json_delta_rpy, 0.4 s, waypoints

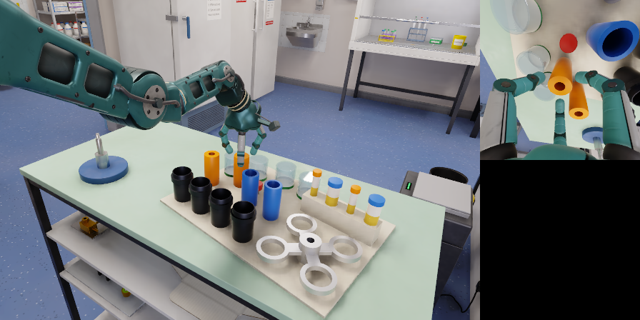R 715 -46 110, 13 6 -99, -79 61 -7, 57, tips 0 -36 153, 32 19 153, -32 19 152. Base. Camera -14 -369 528, 80 36 -48, 42 -90 3

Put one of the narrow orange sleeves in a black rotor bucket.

{"arm": {"position": {"x": 0.9, "y": 0.0, "z": -10.9}, "rotation": {"roll": -0.4, "pitch": -0.4, "yaw": -0.2}, "grip": 0.23, "thumb": {"thumb_x": 0.0, "thumb_y": 13.7, "thumb_z": 0.0}, "index": {"index_x": -11.5, "index_y": -6.3, "index_z": 0.0}, "middle": {"middle_x": 10.3, "middle_y": -6.1, "middle_z": 0.0}}}
